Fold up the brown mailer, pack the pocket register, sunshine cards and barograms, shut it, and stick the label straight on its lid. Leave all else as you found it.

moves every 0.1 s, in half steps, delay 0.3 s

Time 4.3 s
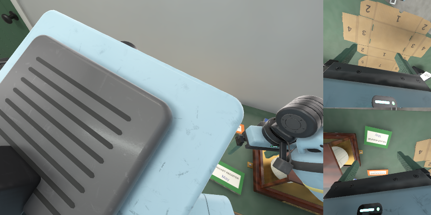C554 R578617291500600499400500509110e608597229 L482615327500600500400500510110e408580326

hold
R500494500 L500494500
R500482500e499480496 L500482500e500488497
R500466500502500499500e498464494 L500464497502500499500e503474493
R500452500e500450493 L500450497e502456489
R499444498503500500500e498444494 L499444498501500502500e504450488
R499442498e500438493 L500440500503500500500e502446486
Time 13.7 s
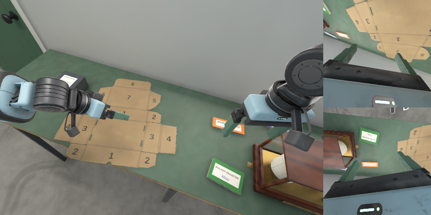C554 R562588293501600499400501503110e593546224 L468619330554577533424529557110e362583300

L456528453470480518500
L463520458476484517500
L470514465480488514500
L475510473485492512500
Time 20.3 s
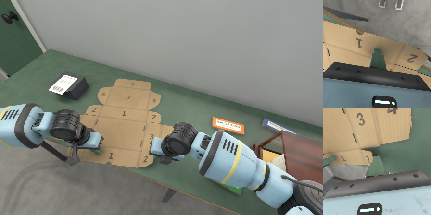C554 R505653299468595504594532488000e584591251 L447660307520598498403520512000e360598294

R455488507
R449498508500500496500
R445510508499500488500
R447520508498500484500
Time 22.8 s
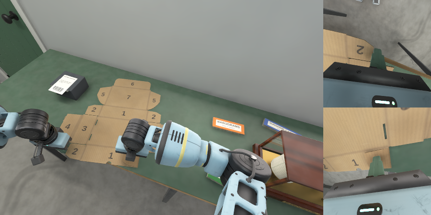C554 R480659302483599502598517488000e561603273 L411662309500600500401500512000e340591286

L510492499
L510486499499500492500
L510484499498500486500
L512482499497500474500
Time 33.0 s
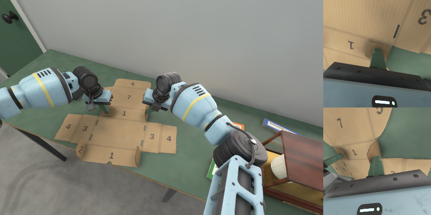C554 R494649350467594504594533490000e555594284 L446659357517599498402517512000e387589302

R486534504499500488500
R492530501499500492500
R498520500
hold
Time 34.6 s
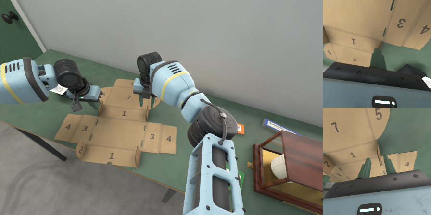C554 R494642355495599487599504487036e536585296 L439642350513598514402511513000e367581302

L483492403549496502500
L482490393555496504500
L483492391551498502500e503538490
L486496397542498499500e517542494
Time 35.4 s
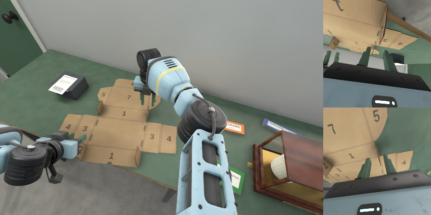C554 R495641356497598481599500488036e531583297 L432638312510570571401501513036e354589295

L500504496
hold
hold
R500532500 L501522508
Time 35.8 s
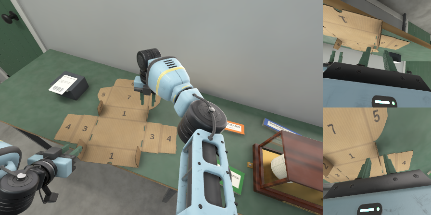C554 R495641356497598481599500488036e531583298 L431640304509567574401500512036e356594294

R502564498 L502544514
R502576498500498500500 L502556518e499516492
R502560500 L504554520e501512494
R500536500 L504550516e501512494
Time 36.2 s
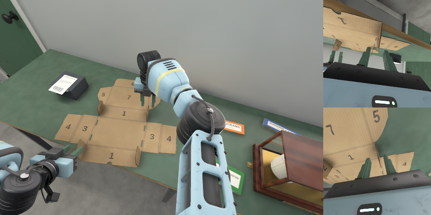C554 R495646356497598481599500488036e530584297 L431643304509567574401500512036e356595294

L501542512e501514494
L501522506
hold
L500500500
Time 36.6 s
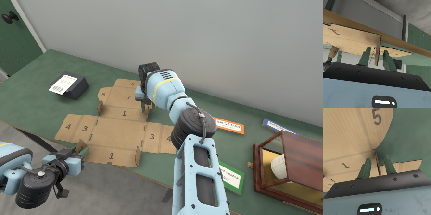C554 R495656356497598481599500489036e527589296 L432653308509567574401500512036e356598292

R500500500500500500464 L500500500500500500464
hold
hold
hold
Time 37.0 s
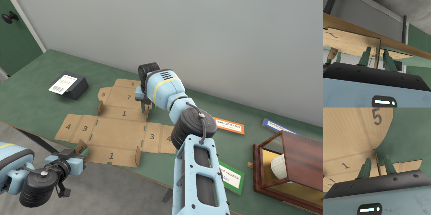C554 R495656356497598481599500489036e527590296 L432656309509567574401500512036e356599292

hold
hold
hold
hold
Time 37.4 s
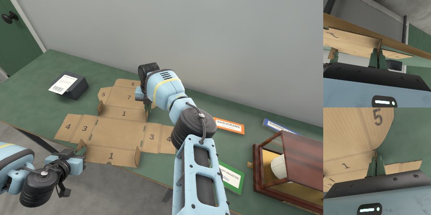C554 R495656356497598481599501489002e527590296 L432656309509567574401500512002e356599292

R502496498514500496500 L498498502486500502500
R502490496528500495500e571498484 L499494506472500503500
R501486494536498496500 L501492508462500506500
R501484492542498495500 L501492508459498507500e496462515
R499482488548498495500 L501492510452498505500e498458516
R498482486550498496500 L499492510448498506500
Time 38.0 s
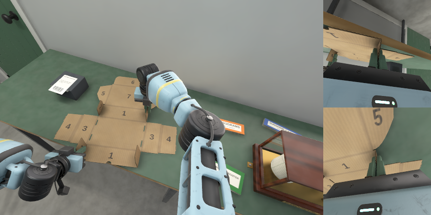C554 R495655355499600491599500488002e534590295 L432655309509574567401500513002e355597293

R498482482552498496500 L499492512446498506500
R498484480552498494500 L502492514447498508500
R496486478552496494500 L502494514447498508500
R496488478550496494500 L504496514451496508500
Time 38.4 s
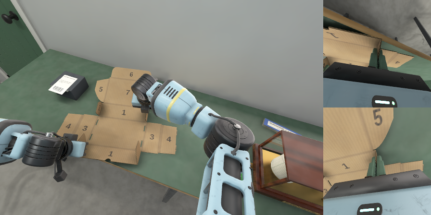C554 R495652353503598520599499488002e550590288 L432653311506590543401500513002e354588296

R496490478546496495500 L504498514452496505500
R496494478542496495500 L504500514456498505500
R494496481538496496500 L501500512462498506500e542500513
R494498485530498497500 L503502510468498506500
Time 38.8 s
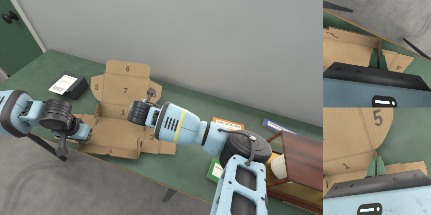C554 R495648349507580560599500487002e559593281 L432652314500600500401500514002e358585298

R495500494506498497500 L503500508482498504500
R497502506482498500500
R496504517464498504500
R496508521452498505522
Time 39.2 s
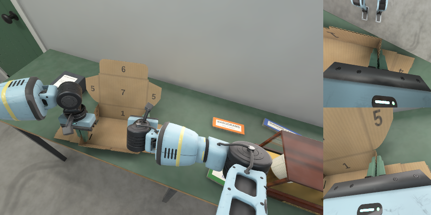C554 R495647346509562578599500488002e561599277 L433652317497597474401500513002e366586301

R498510520448498504500
R500510520448498504500
R502510518448500506500
R499510512448500506500
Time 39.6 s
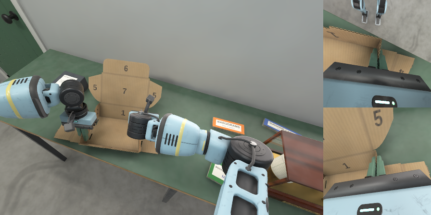C554 R495648348508576565599500488004e560594280 L433651317497595469401501513002e367586301

R499510510448500506500
R501510510446500506500
R501508508448500506500
R501506508450500506500
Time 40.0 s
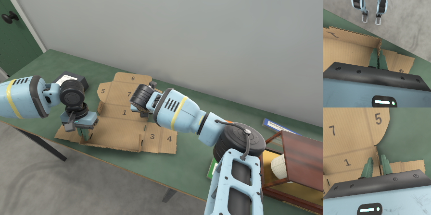C554 R495651351504595532599500489024e553590287 L433651317496595470401500513002e367586301

R501504506456500503500
R501502506464500502500
R502502504476502503500
R502502502486502502500
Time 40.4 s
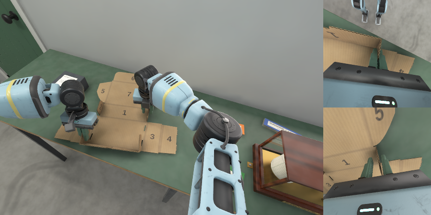C554 R495652353499600494599500489024e539588294 L433652317496595470401500513002e367586301

hold
hold
hold
hold
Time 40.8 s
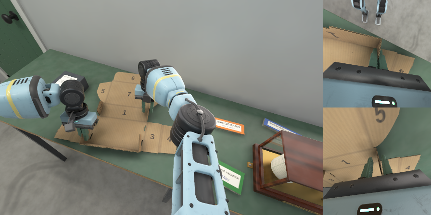C554 R495653354496596474599501489024e525587298 L433652317496595470401500513002e367586301

R502502502498500500500
R504504504490500499500
R505506506486500500500
R502504502488500501476
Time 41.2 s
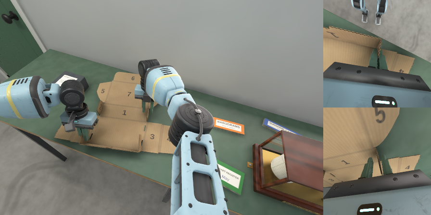C554 R495653354497596474599500489024e525587298 L433652317496595470401500513002e367586301

R502502498492500501500
R502500500498500500500 L500502498500500500500
R500498502508500499500 L500502496506500499500
R502496500512500499500 L500500496510500499500
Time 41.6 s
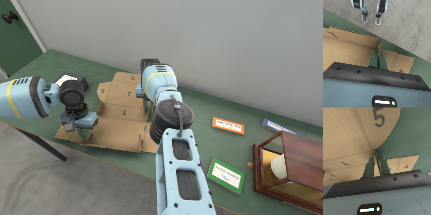C554 R496654354496594465599500489010e513585299 L433652317496595470401500513002e367586301

R504496496514500498500 L500500496510500499500
R502496496514500498500 L497502494510500499500
R500494496520500498500 L495502494516500500500
R501492494528500495500 L495502493526500499500
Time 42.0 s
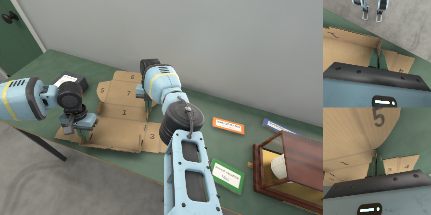C554 R496653354496595470599500489002e519586299 L433652317498597475401501512002e365586300

R501490490534500496500e582496477 L497502490532500498522
R502488486540500495500e581494473 L496504486538500496500
R500488484544500495500e579498469 L497504488544502495500
R498490480548500495500 L497506492546502495500
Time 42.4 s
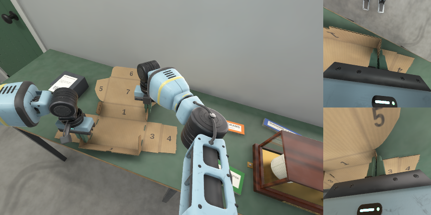C554 R495651353498599486599500489002e534588296 L433652316500600491401501512003e361585299

R496488478552498494500 L502502500548500495500
R495490476552498494500 L503498506550500494500
R495494476550498494500 L503498508552502494500e497516492
R496498478544500495500 L503496508556502494500e501522494
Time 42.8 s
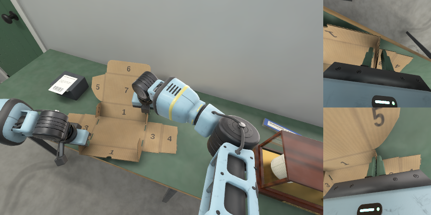C554 R495649349503598520599500488002e550587289 L432653314504597523401501513024e355585297

R496498484538500496500 L503492508558502493500
R499502490526500497500 L503494506550502494500
R500500496514500498500 L503492506542500495500
L502494504528500497500
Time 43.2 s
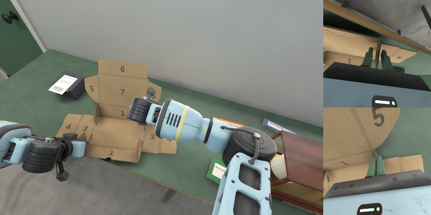C554 R495647345506585552599500488002e559589283 L433652315508581558401500514024e354589295

L500498502514500498500
L500498502506500499500
hold
hold
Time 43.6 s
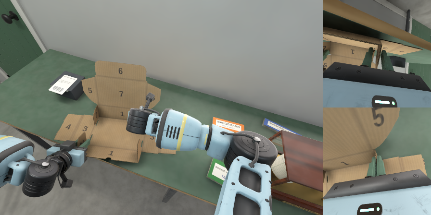C554 R494648344507581559599500488002e560592281 L433651316511563577401500514024e356595294

L500502500500500500476
hold
L500500500
hold
hold
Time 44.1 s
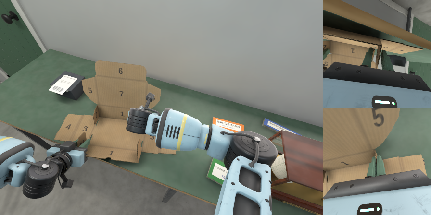C554 R494648344507581559599500488002e560592281 L433651316511562578401500514024e356596293

L500500502490502501500e496486504
L501500508476500503500
L501500512464500504500
L502502514458500505500e491460511
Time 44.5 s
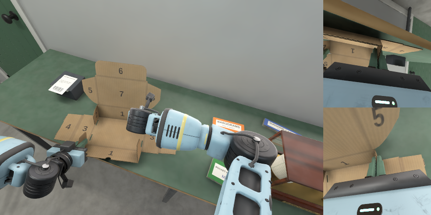C554 R494648344507581558599500488002e560592281 L433651316511561578401500514002e356596293

L502504514452500505500e495456513
L502504514448500506500e502460514
R500500498506498499500 L502506514444500506500e508470513
R499500494512498499500 L502508514444498506500e518478514
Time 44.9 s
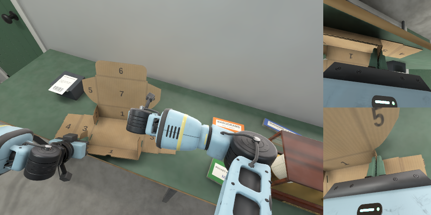C554 R494648344507581559599500488002e560592281 L433651318509575565401500514002e355590295

R499500490520498498500 L502506514446498506500
R499502488524498497500 L503510510450498506500
R496504486526498497500 L503510508456500505500
R496504486526500497500 L503510506462500504500
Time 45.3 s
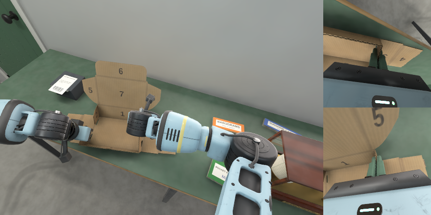C554 R495648343507578562599500488002e561592280 L434652321505596528401501514002e357583298

R496504486524500499500 L502506504472500503500
R497504488520498500500
R497504492514498498500
hold
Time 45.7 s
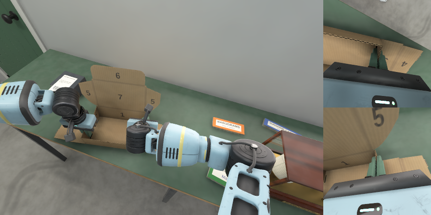C554 R495648341509564576599500488002e562597277 L434654324500600495401501514002e363583300

hold
L502498500498498496522
hold
hold
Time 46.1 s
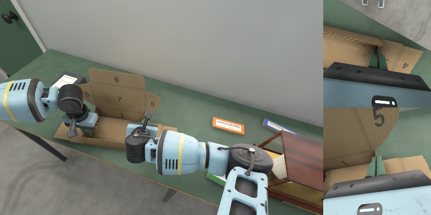C554 R495648340509557581599501488002e562599275 L434655324498600491401500514002e365584301

R500506498 L500502498
hold
L500480500
L500448500
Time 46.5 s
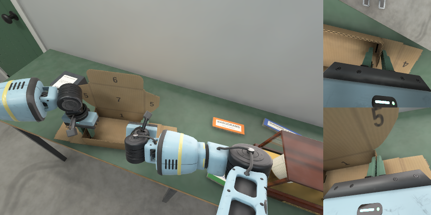C554 R494648340509557582599501488002e562599276 L434655324500599490401501513024e365584301

L487430508e484458504
L468432518502500500500
L436454536506502501500
L407486551508502501476
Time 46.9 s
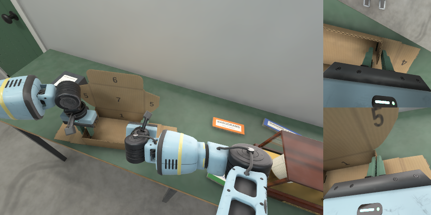C554 R494648340509557582599501489002e562599276 L434650324500599489401501513024e364582301

L388506561508502499500
L384512564508502499500e434494471
L398524562508502499500e453498475
L416546556506500501500
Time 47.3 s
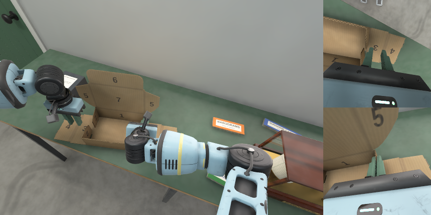C554 R494648340509557582599501488002e562599276 L422640331500600493401501514016e355575299

L443566545504500502500
L467578532
L488568519502500500500
L497552508
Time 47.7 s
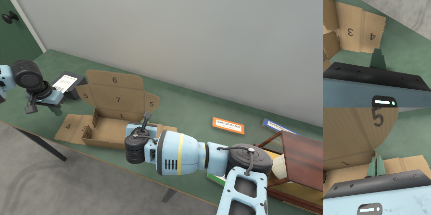C554 R494648340509557582599501489002e562599275 L400646344500600498401501515000e345576294

L500532502
hold
hold
L502508498
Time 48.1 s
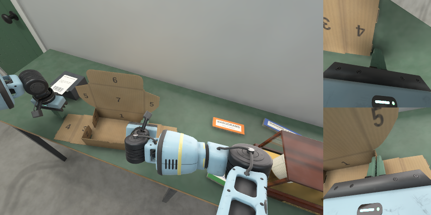C554 R494648340509557582599501489002e562599276 L395659349500600499401500515000e347583294

L511508489
L520506480500498500500
L520502480
L515496486
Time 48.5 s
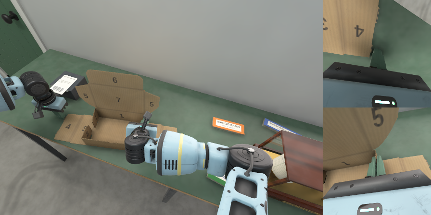C554 R494648339509557582599501489002e562599276 L395661349500600500401500515000e347584293

L511486493500500498500
L514476496504500498500e492482501
L514470498512500497500
L518468496522502496500
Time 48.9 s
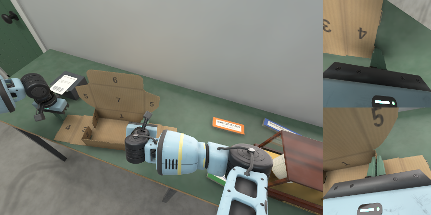C554 R494648339509557581599501488002e562599276 L397661346499600501401499514000e346584293

L522462496531502492500
L526458495537502492500
L530458497541500485500
L534456496540500479500
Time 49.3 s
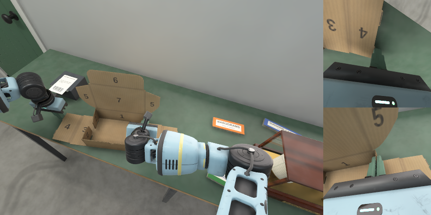C554 R494648339510557581599500488002e562599276 L398655346500600510401499514000e343580292

L540456493537498474500
L545454493533498468500
L553454492520498463500
L555458492508498465500e491500489
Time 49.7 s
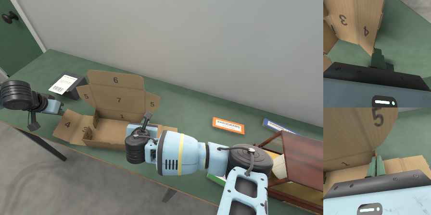C554 R494648339510557581599500488002e562599275 L403646346508592537401503514000e334579286

L556466494501500470500
L554474494499500476513
L549486492498500482500
L543496493499500490529
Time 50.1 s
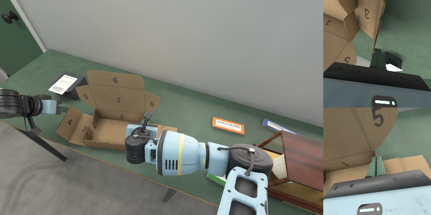C554 R494648339509557582599500489002e562599275 L413637344528581552404525513000e330580282

L536508496499500488500
L532520494498502484533
L530532495496502482500
L534538494496500484538
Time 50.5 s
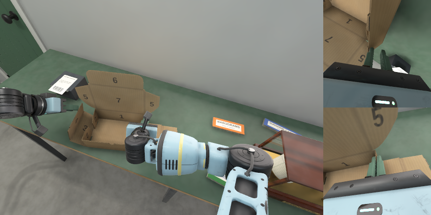C554 R494648339509557582599500489002e562599275 L423633342538577551408537513027e332582283

L542536495499500490500e523530509
L547530493e532524518
L543524493501500510489
L534522494503500522475
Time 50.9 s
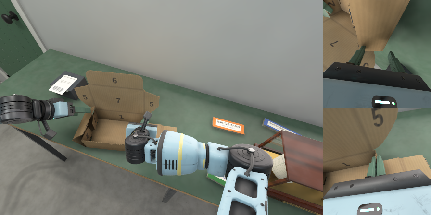C554 R494648339509557582599501489002e562599275 L430638341548573549413548512073e334588283

L520526498505500540500
L506532499508500553486
L496534500506500554500
L488538501503500546489e560492529
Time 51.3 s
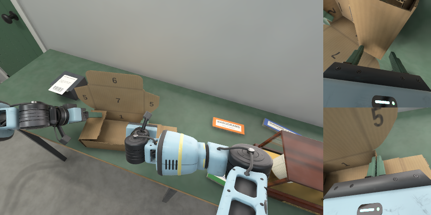C554 R494648339509557582599501489002e562599276 L439644340544575550411544513067e343592288

L480538502502500536500
L474542503501500528490
L481516506502500518484
L482504504502500514486
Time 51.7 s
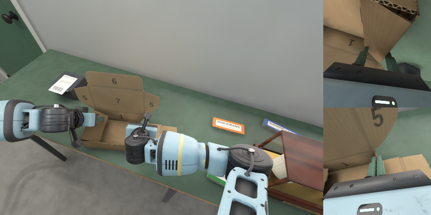C554 R494648339509557581599501489002e562599276 L441647340518582555402511515046e356590296

L486502504501500510500
L490502503501500506484
hold
hold
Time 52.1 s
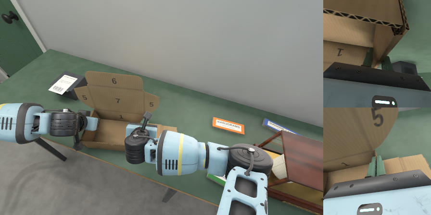C554 R494648339509558581599501489002e562599276 L436653340506583556401497515023e360590297

L494502501
hold
hold
R504506502504502500522 L494506501500498504507
